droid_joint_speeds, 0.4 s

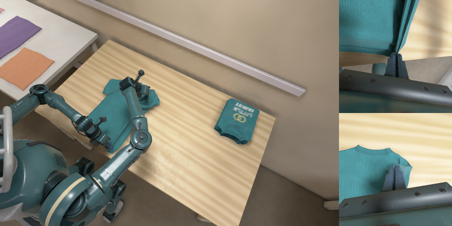R joints 79 13 -81 63 -132 78 38, 667 -96 904, 51 -14 -85, 17 -95 26, 3. L joints 67 17 -89 116 -115 69 96, 302 -88 847, -2 -43 -90, -3 -90 43, 3. Torso joints 363. Base. Camera 170 -491 1844, 42 20 -89, 49 -87 3

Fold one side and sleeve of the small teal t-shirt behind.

[-0.04, -0.42, -0.22, -0.38, -0.14, -0.14, -0.29, 0.95, -0.16, 0.31, 0.01, 0.13, -0.07, -0.30, -0.19, 0.95, 0.000, 0.000, 0.000, 0.000]
